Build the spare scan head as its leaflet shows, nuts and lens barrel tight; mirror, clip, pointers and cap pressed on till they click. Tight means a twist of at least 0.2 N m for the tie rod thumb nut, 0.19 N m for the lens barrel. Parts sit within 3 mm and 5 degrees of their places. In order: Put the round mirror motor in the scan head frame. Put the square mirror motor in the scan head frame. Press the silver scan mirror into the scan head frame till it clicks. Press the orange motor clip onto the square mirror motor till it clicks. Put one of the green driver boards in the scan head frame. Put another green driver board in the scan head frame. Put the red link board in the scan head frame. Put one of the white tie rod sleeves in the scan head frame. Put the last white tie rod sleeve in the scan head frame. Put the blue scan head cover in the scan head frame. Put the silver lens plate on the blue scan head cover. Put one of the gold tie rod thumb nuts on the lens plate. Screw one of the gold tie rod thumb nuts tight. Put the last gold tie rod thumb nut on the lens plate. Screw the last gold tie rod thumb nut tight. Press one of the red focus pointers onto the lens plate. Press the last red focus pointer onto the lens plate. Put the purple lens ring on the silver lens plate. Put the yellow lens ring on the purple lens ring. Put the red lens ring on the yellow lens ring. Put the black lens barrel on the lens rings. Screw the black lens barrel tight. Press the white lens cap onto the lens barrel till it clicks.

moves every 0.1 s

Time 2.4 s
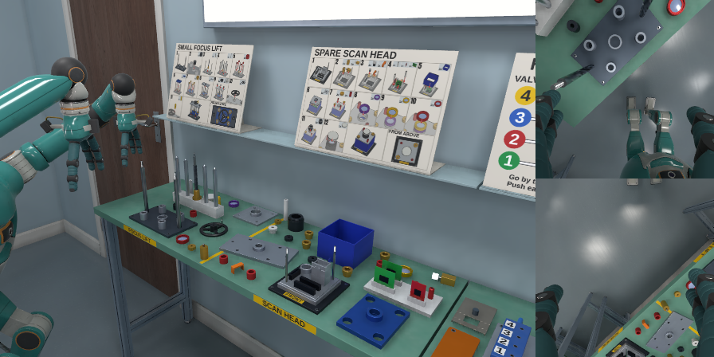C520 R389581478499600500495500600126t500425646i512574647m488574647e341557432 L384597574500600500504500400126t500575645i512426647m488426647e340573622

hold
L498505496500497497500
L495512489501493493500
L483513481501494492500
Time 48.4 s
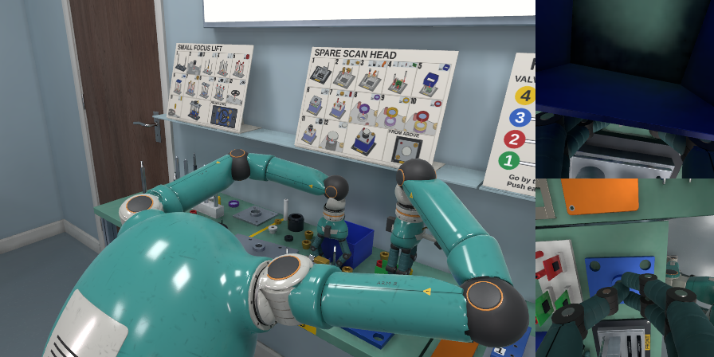C520 R571625435500600500435500424000t500496645i512505646m488505646e575590364 L545658505500600500584500446028t500523645i512478647m488478647e477593535

L500502500
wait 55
Lt500495500i500505500m500505500
hold
Lt500495500i500505500m500505500
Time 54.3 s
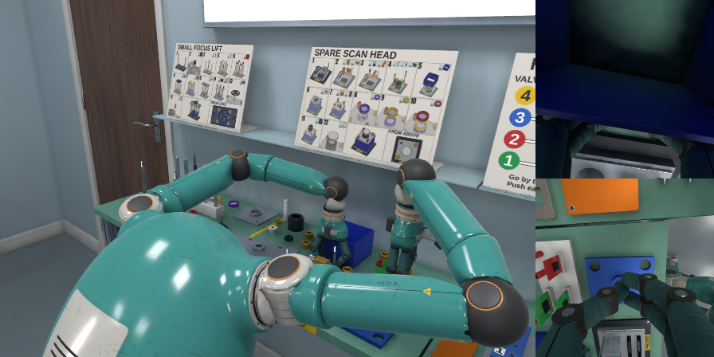C520 R571625435500600500435500424000t500496645i512505646m488505646e575590364 L545658505500600500584500446021t500520645i512481647m488481647e477593535

Lt500495500i500505500m500505500
Lt500495500i500505500m500505500
Lt500495500i500505500m500505500
Lt500495500i500505500m500505500
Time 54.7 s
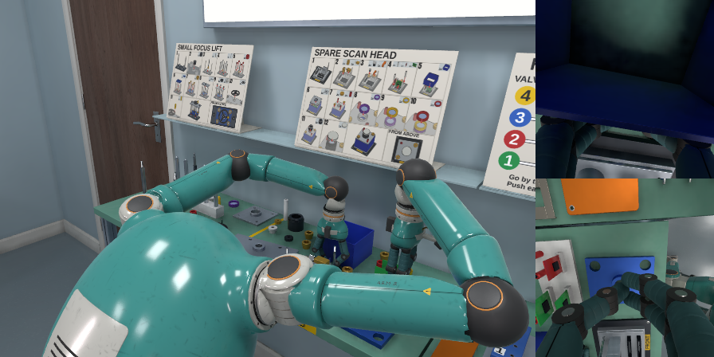C520 R571625435500600500435500424000t500496645i512505646m488505646e575590364 L545658505500600500584500446010t500514645i512486647m488487647e477593535

Lt500495500i500505500m500505500
Lt500495500i500506500m500505500
Lt500499499i500502499m500501499
Lt500496498i500503498m500503498
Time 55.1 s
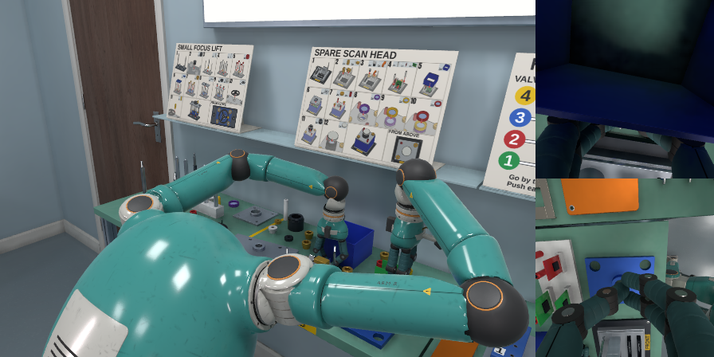C520 R571625435500600500435500424000t500496645i512505646m488505646e575590364 L545658505500600500584500446005t500511646i512489648m488490647e477593535

hold
Lt500495498i500504499m500503499
hold
hold
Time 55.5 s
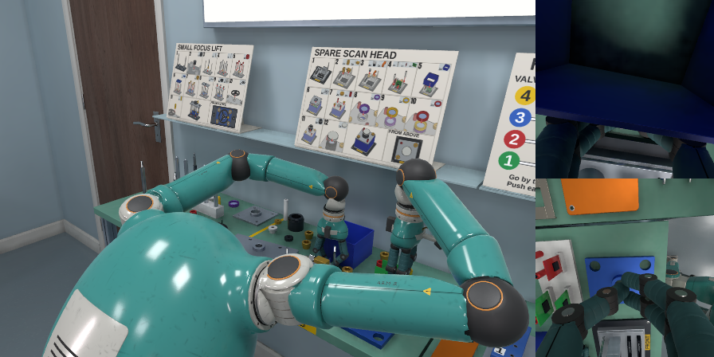C520 R571625435500600500435500424000t500496645i512505646m488505646e575590364 L545658505500600500584500446004t500511645i512489647m488490646e477593535

hold
hold
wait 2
L499492500500502500500
L498483499500505500500
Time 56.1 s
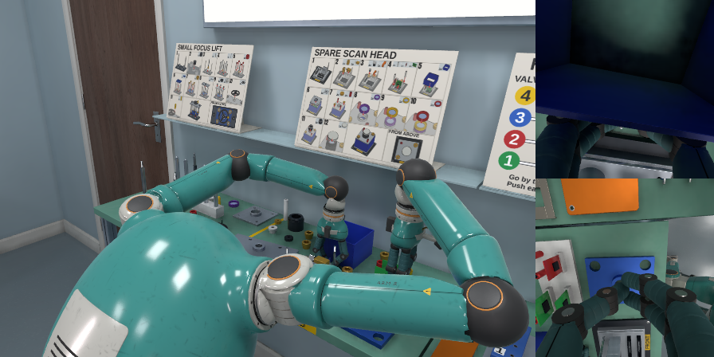C520 R571625435500600500435500424000t500496645i512505646m488505646e575590364 L545657505500600500583500445004t500511645i512490647m488490646e477593535

L496473497500511500500
L494465495500517500500
L492455493499523500500
L490450492499527501500
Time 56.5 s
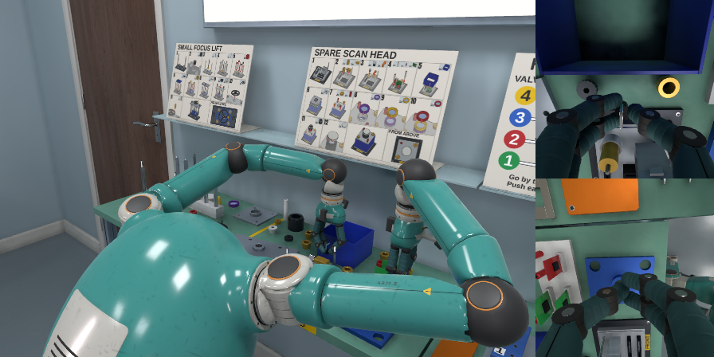C520 R571625435500600500435500424000t500496645i512505646m488505646e575590364 L543645504500600500571500430004t500511645i512490647m488490646e475586534

L489454492500528501500
L489463492500529500500e494482496
L489475492500529500500
L488485492500529500500
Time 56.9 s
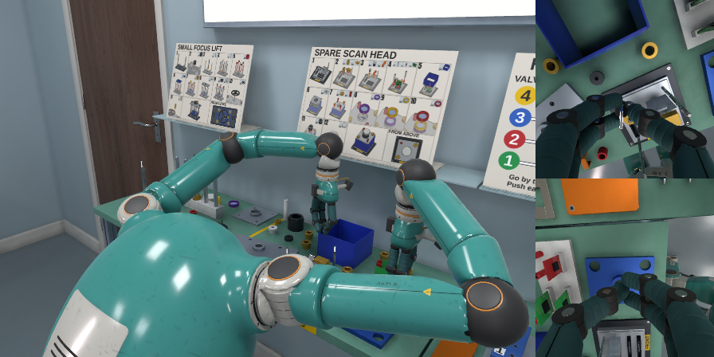C520 R571625435500600500435500424000t500496645i512505646m488505646e575591364 L538627500500600500536500407004t500511645i512490647m488490646e472579533

L488494492500529500500
L489500492500529501500
L489505492500529501500
L489507492499529500500
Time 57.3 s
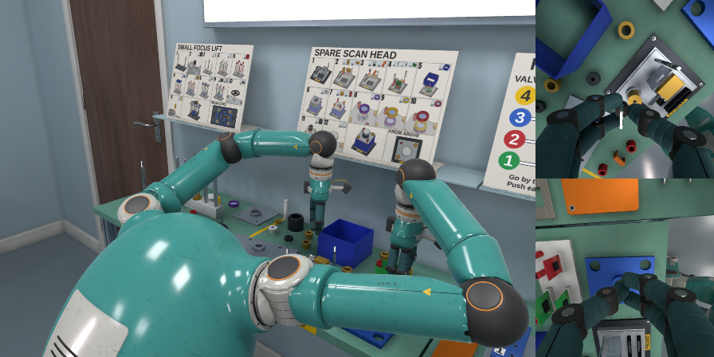C520 R571625435500600500435500424000t500496645i512505646m488505646e575591364 L532625497500600500488500401004t500511645i512490647m488490646e471580535

L488510492499529500500
L488512492500528501500e498506505
L490512492500526501500
L491513493499523500500
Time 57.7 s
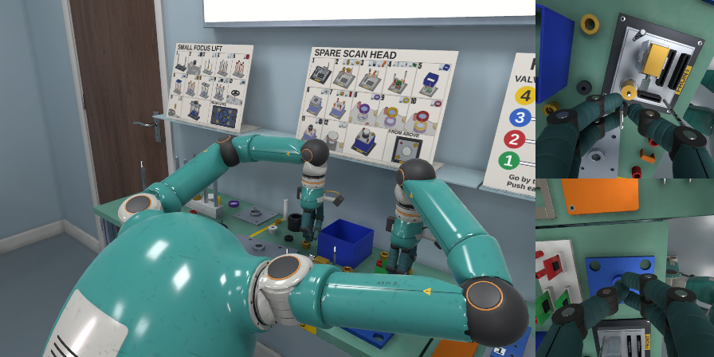C520 R571625435500600500435500424000t500496645i512505646m488505646e575590364 L528629493500600500449500414004t500511645i512490647m488490646e470583538

L494518495499516500500
L496520498500509500500
L498514499500504500500
hold
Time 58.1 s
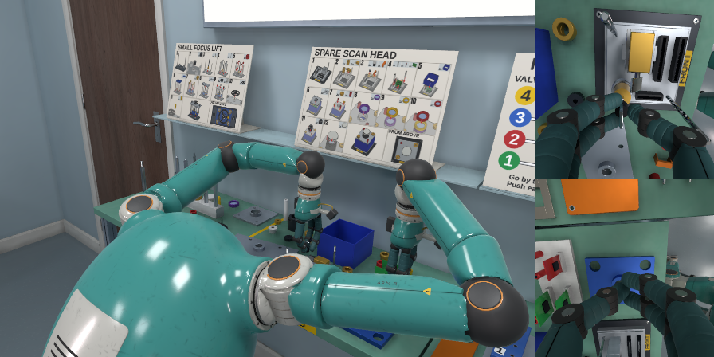C520 R571625435500600500435500424000t500496645i512505646m488505646e575591364 L526636492500600500435500424004t500511645i512490647m488490646e470588540

hold
hold
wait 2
Li500505498m500502500
hold
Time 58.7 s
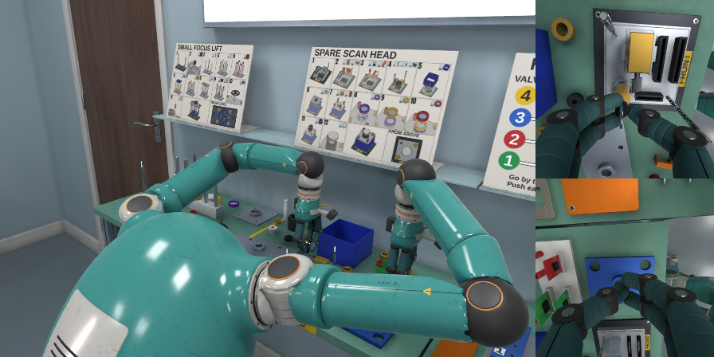C520 R571625435500600500435500424000t500496645i512505646m488505646e575591364 L526637492500600500435500424004t500511645i512490647m488490647e470588540

hold
hold
hold
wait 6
L501501500501501500500
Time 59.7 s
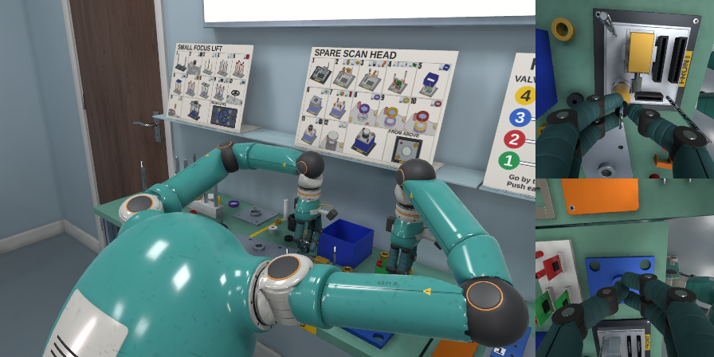C520 R571625435500600500435500424000t500496645i512505646m488505646e575590364 L526637492500600500435500424004t500511645i512490647m488490647e470588540

L501503500501502499500
L501505500501503499500
L500505500501503499500
L500505500
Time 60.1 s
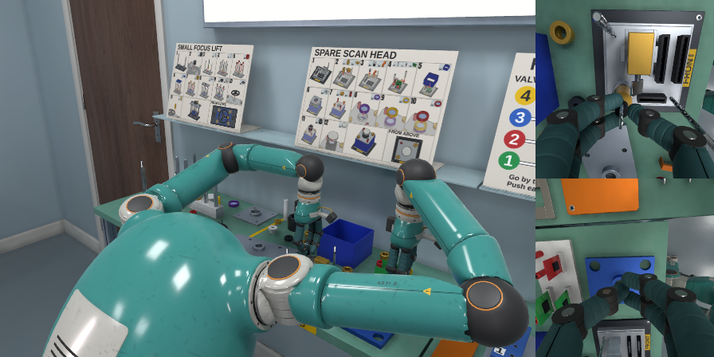C520 R571625435500600500435500424000t500496645i512505646m488505646e575591364 L526638492501600501432502427004t500511645i512490647m488490647e470589540

L500505500
L500505500
L500505500
L500505500
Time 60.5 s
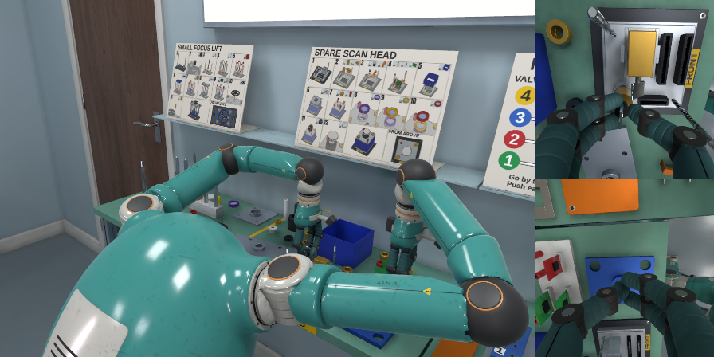C520 R571625435500600500435500424000t500496645i512505646m488505646e575590364 L526640492501600501432502427004t500511645i512490647m488490647e470590540

L500505500
L500504500
Lt500496499i500504498m500503499
hold
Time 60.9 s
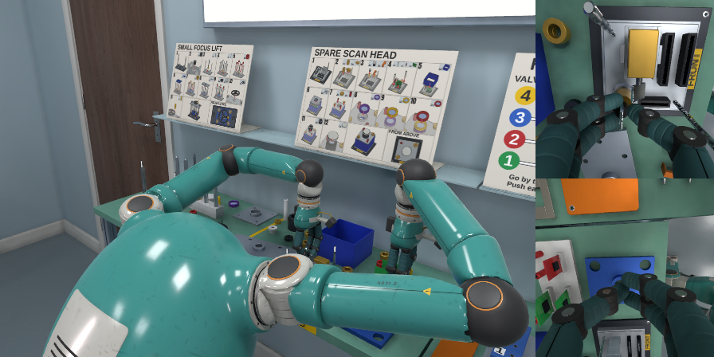C520 R571625435500600500435500424000t500496645i512505646m488505646e575590364 L526642492501600501432502427004t500511646i512490647m488490647e470591540

hold
hold
hold
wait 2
Lt500495498m500503498
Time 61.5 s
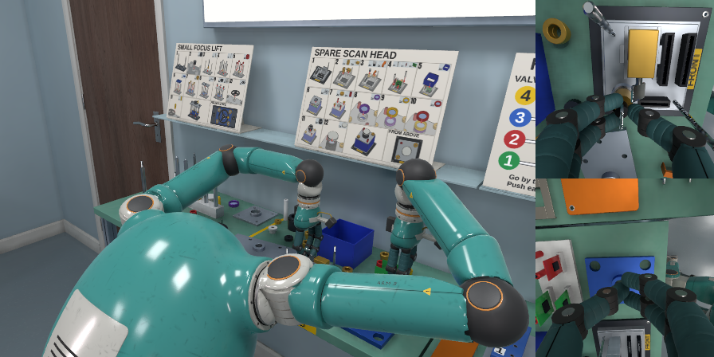C520 R571625435500600500435500424000t500496645i512505646m488505646e575590364 L526642492501600501432502427004t500511646i512490647m488490647e470591540

L500501500m500504498
L500502500
L500502500m500503499
L500503500
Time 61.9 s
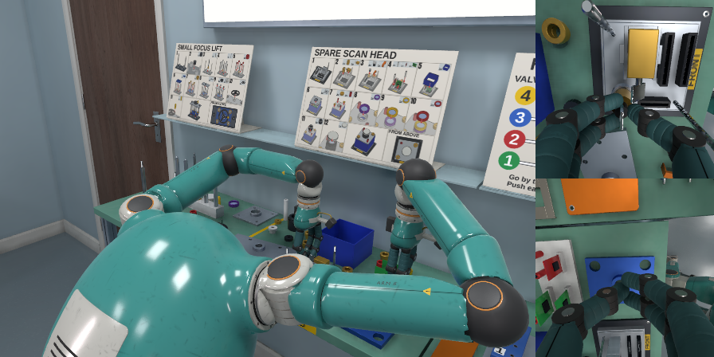C520 R571625435500600500435500424000t500496645i512505646m488505646e575590364 L526642492501600501432502427003t500511645i512490646m488491646e470591540

L501503500
L501503500
L501501500
L500499500
hold
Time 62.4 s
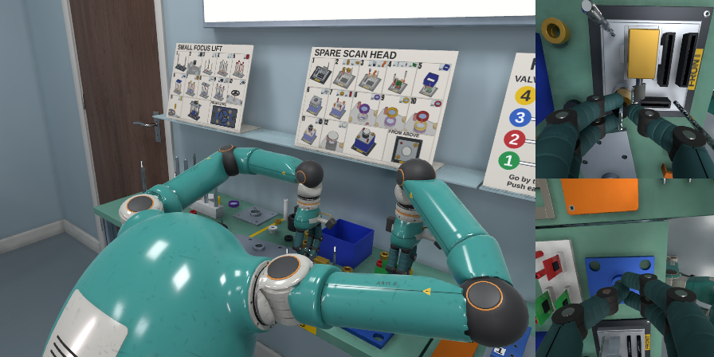C520 R571625435500600500435500424000t500496645i512505646m488505646e575591364 L526642492501600501432502427003t500510645i512490646m488491647e471591540

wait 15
Lt500496499i500503499m500503499
Rt500495500i500504500m500504500 Lt500499500i500501500m500501500
Rt500483501i500515501m500515501 Lt500501500i500499500m500499500
Rt500472501i500520501m500520501 Lt500502500i500498500m500498500
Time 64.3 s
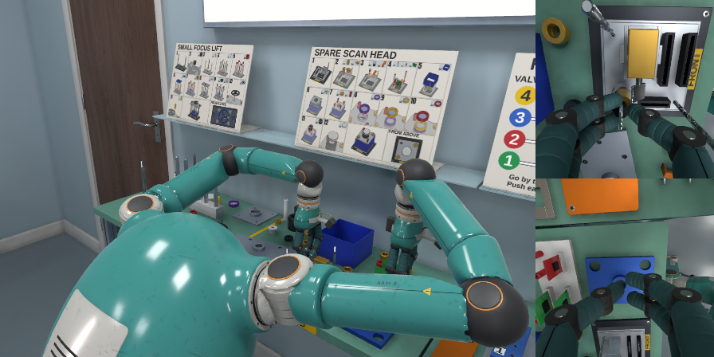C520 R571625435500600500435500424009t500486646i512512647m488513647e575590364 L526642492501600501432502427005t500512646i512489647m488490647e470591540

Ri500524500m500524500 Lt500503500i500497500m500497500
Rt500484500 Lt500504500i500496500m500496500
hold
hold
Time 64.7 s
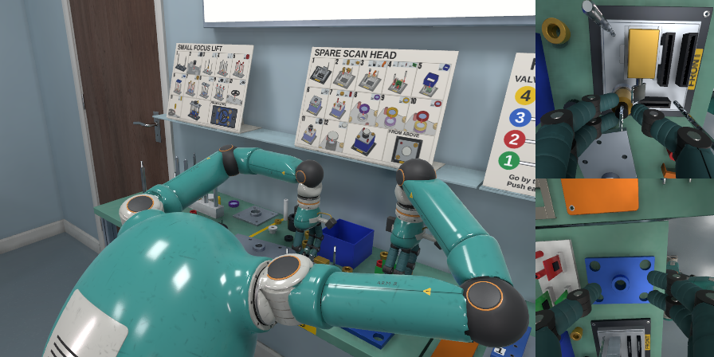C520 R571625435500600500435500424049t500466646i512532647m488532647e575590364 L526642492501600501432502427013t500515646i512486647m488486647e470591540

Ri500502500
Lm500499500
R499500501
R490500507
R477500515500501500500 L500498500
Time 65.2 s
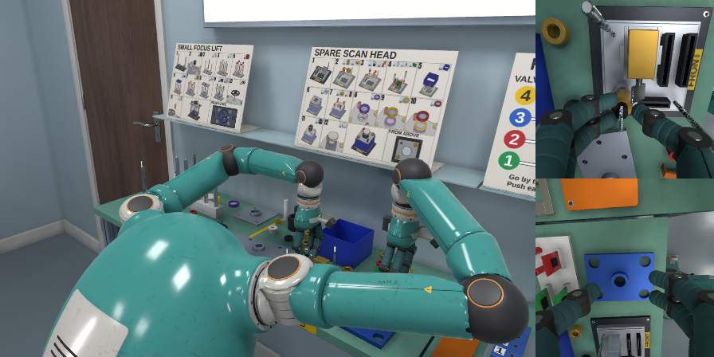C520 R568625437500600500435500424050t500465646i512533646m488533646e576590365 L526642492501600501432502427014t500516646i512485647m488485647e470591540

R464500524500502500500 L500488500
R456500531500503500500 L500476501
R450500534500503500500e515483552 L493470505
R448500535500503501500e509478558 L484469510
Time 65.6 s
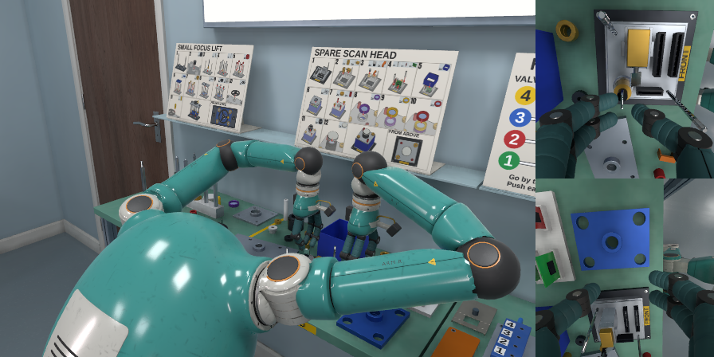C520 R549625450501600500432500427050t500465646i512533646m488533646e582585383 L524632493501600501432502427014t500516646i512485647m488485647e469587540

R447500535500503501500 L470472520
R447500535501503501500 L459477528e458489522
R447500536501504501500 L451486533e448494526
R448500535500504501500 L448494534500499501500e444501525
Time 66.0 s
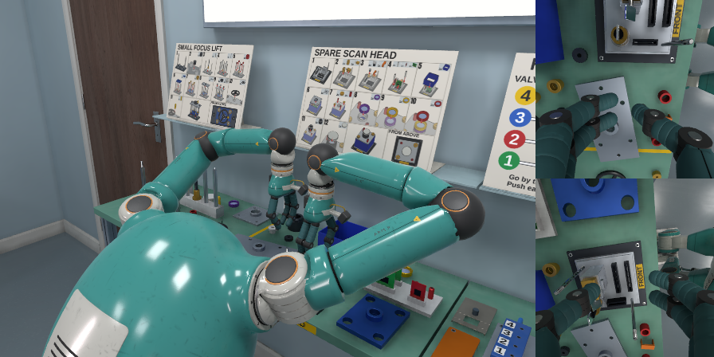C520 R530625463501600500428500430050t500465646i512533646m488533646e582575411 L509624504502600502432503427014t500516646i512485647m488485647e452582549

R451503533500503501500 L447499535e442506522
R456506529501502500500 L448500536499499501500e438509518
R465506523501502500500 L448499535e435508512
R473507518501502501500 L448500535e433507505
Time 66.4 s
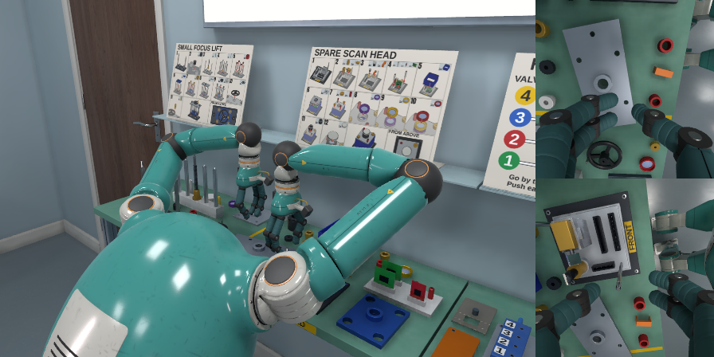C520 R510627477501600500425500433050t500465646i512533646m488533646e573569435 L483624521502600501433502426014t500516646i512485647m488485647e425586557

R473511519501502501500 L448500535e433506498
R469515522500502501500 L448500535e432507492
R462522526500502500500 L447500536499499501500e432507485
R458528528500502500500 L447500536e435505478
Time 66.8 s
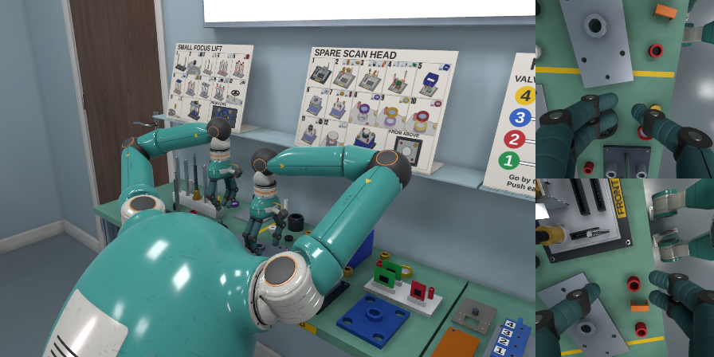C520 R495635487501600499423500436050t500465646i512533646m488533646e563569451 L461624537501600500434501425014t500516646i512485647m488485647e395589554

R457531528501503500500 L449500535
R459531527501503501500 L451499533
R466527523 L458500528500499500500
R474521518500501500500 L468500522
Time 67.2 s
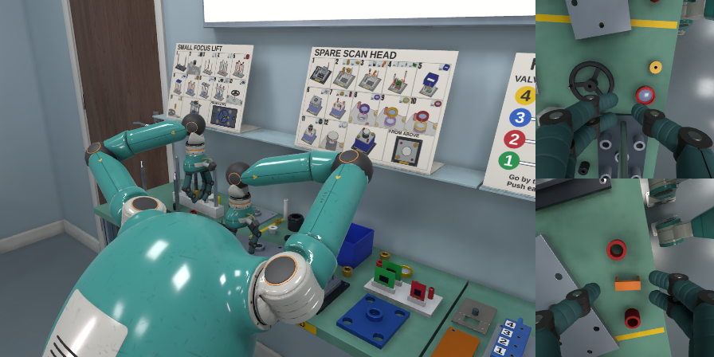C520 R479647498500600499421500438050t500465646i512533646m488533646e548574468 L441624550501600500435500424014t500516646i512485647m488485647e372589542

R485512511501501500500 L482500512
L494500504
hold
hold
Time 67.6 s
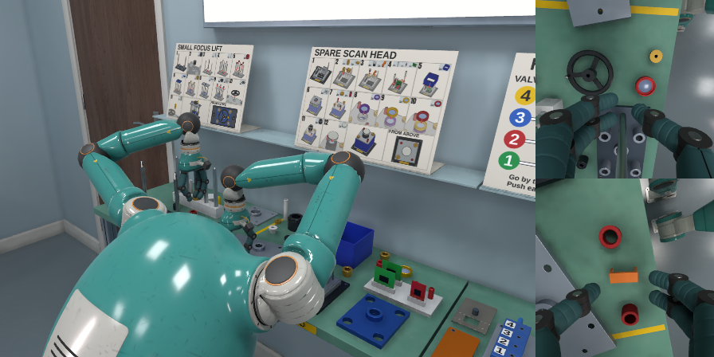C520 R477649500501600500421500439050t500465646i512533646m488533646e544576471 L438624552500600500435500424014t500516646i512485647m488485647e369589539

R501510500
R501519500
R501520500
R501514501500500501500
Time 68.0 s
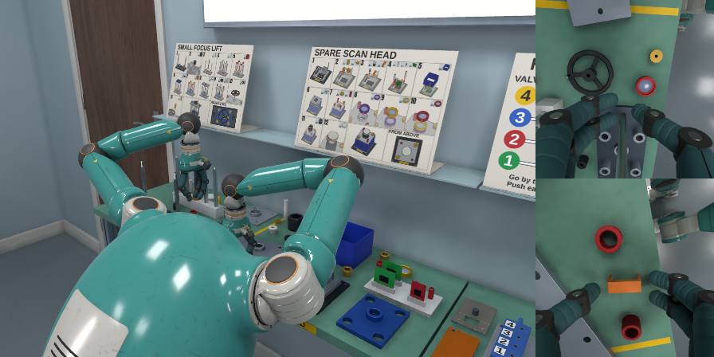C520 R477656500500600500421500439050t500465646i512533646m488533646e544579472 L438624552500600500435500424014t500516646i512485647m488485647e369589539

R501508500
hold
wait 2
Rt500506499i500492500m500492500
Ri500490500m500490500
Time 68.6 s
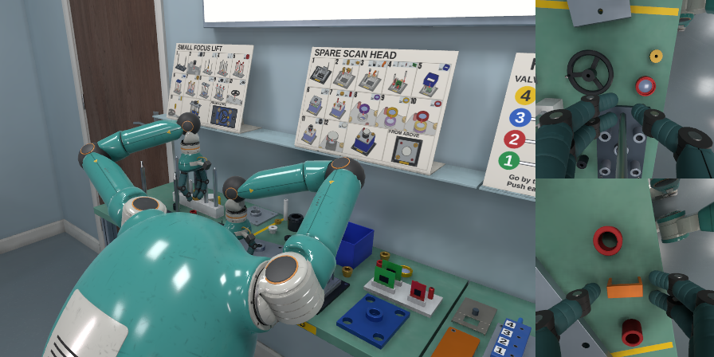C520 R477657500500600500421500439048t500466646i512532647m488532647e545580473 L438624552500600500435500424014t500516646i512485647m488485647e369589539

Ri500495500m500495500
Rt500505500i500495500m500495500
hold
Rt500504500i500498500
